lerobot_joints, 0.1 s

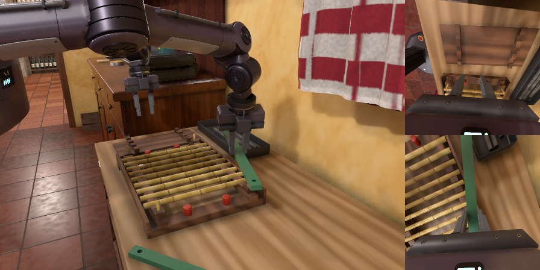R joints 97 6 -114 47 -66 29 55, 643 -43 114, 3 22 -98, 99 -15 0, 23. L joints 113 74 -114 114 -77 12 50, 427 305 143, 4 -19 -98, 99 17 1, 36. Torso joints 629. Base. Camera 385 -742 430, 21 91 -35, 97 -24 -3
{"right_j1.pos": 97.0, "right_j2.pos": 5.6, "right_j3.pos": -113.8, "right_j4.pos": 46.7, "right_j5.pos": -66.3, "right_j6.pos": 28.6, "right_j7.pos": 55.0, "right_grip.pos": 21, "left_j1.pos": 113.2, "left_j2.pos": 73.7, "left_j3.pos": -114.1, "left_j4.pos": 113.9, "left_j5.pos": -76.8, "left_j6.pos": 12.0, "left_j7.pos": 50.1, "left_grip.pos": 33, "t1.pos": 629.3, "forward.pos": 0.0, "left.pos": 0.0, "turn_left.pos": 0.0}

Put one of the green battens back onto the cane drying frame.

{"right_j1.pos": 97.3, "right_j2.pos": -0.3, "right_j3.pos": -115.0, "right_j4.pos": 44.4, "right_j5.pos": -66.1, "right_j6.pos": 32.2, "right_j7.pos": 49.2, "right_grip.pos": 0, "left_j1.pos": 113.2, "left_j2.pos": 73.7, "left_j3.pos": -114.1, "left_j4.pos": 113.9, "left_j5.pos": -76.8, "left_j6.pos": 12.0, "left_j7.pos": 50.2, "left_grip.pos": 33, "t1.pos": 629.3, "forward.pos": 0.0, "left.pos": -0.1, "turn_left.pos": 0.0}
